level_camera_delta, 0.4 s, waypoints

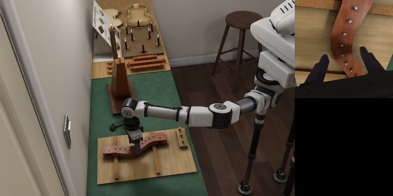R -132 1108 1065, 0 100 -1, -42 1 91, 68. Camera 1166, -4 62 79, 100 7 0

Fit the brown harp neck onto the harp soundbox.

R500524500500500500500
